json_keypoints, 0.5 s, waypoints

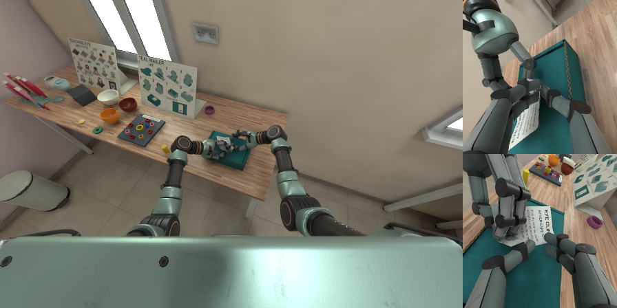R 606 -11 99, 29 77 -56, 93 -9 36, 13, tips 0 -16 145, 12 15 146, -12 15 147. L 553 19 98, 28 -79 -54, -65 26 -72, 0, tips 0 7 145, 12 -6 145, -12 -6 146. Base. Head 0 57. Camera 123 0 738, 54 0 -84, 0 -100 0
{"right": {"points": [570.6, -103.2, 166.4, 590.5, -9.1, 92.7, 621.4, -12.2, 104.5], "thumb": [0.0, -15.6, 145.4], "index": [11.5, 14.5, 146.3], "middle": [-11.5, 14.9, 146.6]}, "left": {"points": [518.8, 114.0, 163.0, 546.1, 21.8, 90.6, 559.1, 16.6, 104.9], "thumb": [0.0, 7.2, 144.8], "index": [11.5, -5.7, 145.5], "middle": [-11.5, -5.6, 146.1]}, "base": [0.0, 0.0, 0.000], "head": [0.000, 1.001]}

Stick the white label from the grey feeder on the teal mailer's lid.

{"right": {"points": [566.1, -116.4, 169.2, 586.0, -22.3, 95.5, 617.0, -25.5, 107.4], "thumb": [0.0, -15.7, 145.3], "index": [11.5, 15.2, 146.0], "middle": [-11.5, 14.8, 146.2]}, "left": {"points": [518.8, 114.0, 162.9, 545.9, 21.8, 90.3, 559.3, 16.4, 105.0], "thumb": [0.0, -3.7, 139.8], "index": [11.5, 1.3, 142.6], "middle": [-11.5, 2.3, 142.3]}, "base": [0.1, 0.1, 0.000]}
